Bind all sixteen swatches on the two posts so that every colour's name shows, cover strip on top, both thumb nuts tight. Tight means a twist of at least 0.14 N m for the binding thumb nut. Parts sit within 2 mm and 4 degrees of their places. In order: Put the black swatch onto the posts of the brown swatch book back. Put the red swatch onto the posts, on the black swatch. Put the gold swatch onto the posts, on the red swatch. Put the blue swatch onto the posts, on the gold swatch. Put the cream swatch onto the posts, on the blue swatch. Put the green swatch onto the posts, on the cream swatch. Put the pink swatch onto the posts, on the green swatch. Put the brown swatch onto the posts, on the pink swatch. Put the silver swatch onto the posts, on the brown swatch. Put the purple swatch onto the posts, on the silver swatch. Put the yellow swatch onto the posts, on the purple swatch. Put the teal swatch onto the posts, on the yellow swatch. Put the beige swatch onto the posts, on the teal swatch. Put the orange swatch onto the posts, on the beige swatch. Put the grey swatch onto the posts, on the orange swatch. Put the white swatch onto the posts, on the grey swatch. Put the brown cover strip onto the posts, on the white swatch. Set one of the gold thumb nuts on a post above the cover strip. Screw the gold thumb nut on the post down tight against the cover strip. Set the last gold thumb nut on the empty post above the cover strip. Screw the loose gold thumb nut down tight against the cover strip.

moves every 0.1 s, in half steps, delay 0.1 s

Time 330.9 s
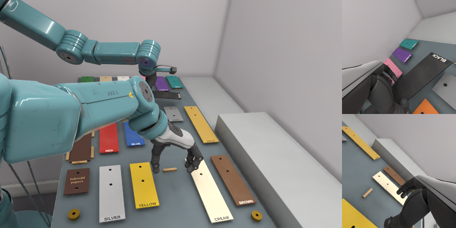C532 R509601356500600500597500524064t515507625i521587626m504587625e456528286 L488609465500600500509499400031t516485611i516422612m507456563e419568459

Re496486509 Le496472488
Re497482512 Le495464485
Re497480514 Le496460483
Re495480513 Le497458481
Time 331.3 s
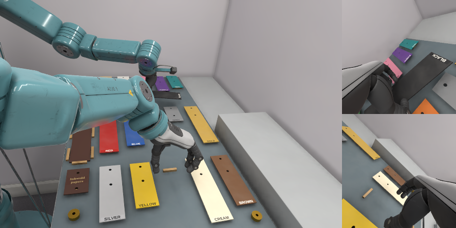C532 R509601356500600500597500524064t515507625i521587626m504587625e456524288 L488610465500600500509500400031t516485611i516422612m507456563e418562456

Re495482513 Le499458480
Re496482511 Le499458480
R500500500e496484511 Le501460481
Re496486509 L500498500e502466484
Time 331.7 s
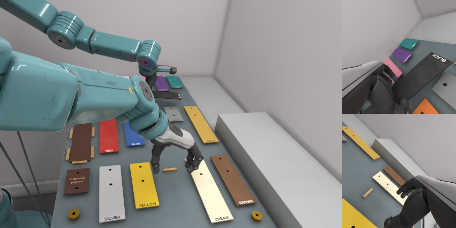C532 R509601356500600500597500524064t515507625i521587626m504587625e455520291 L487610465500600500509500400031t516485611i516422612m507456563e418553452

R500498500e498490506 Le503474488
Re499494504
L502498501
hold
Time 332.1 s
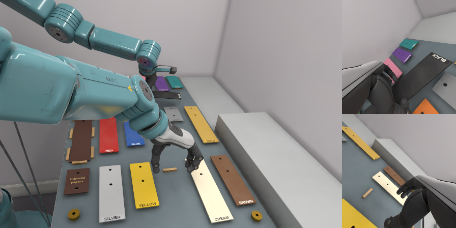C532 R509600356500600500597500524064t515507625i521587626m504587625e454518293 L487610465500600500509499400031t516485611i516422612m507456563e418547449

hold
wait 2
L494498493500504500500
R500500500 L487496484500512500500
L480496475500520500500
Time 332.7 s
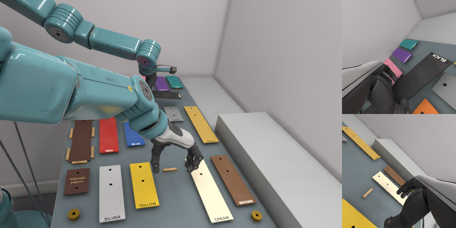C532 R509600356500600500597500524064t515507625i521587626m504587625e454518293 L487609464500600499508499400031t516485611i516422612m507456563e418547450

L474496468500524500500
L466496461500530500500
L462494455500534500500
L460492450498538499500
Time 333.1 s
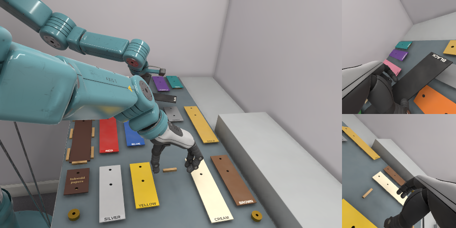C532 R509600356500600500597500524064t515507625i521587626m504587625e454518293 L482608457501600500490500400031t516485611i516422612m507456563e409556455

L460492450498538499500
L460494450500538500500
L460494450500538500500
L460492448500538500500
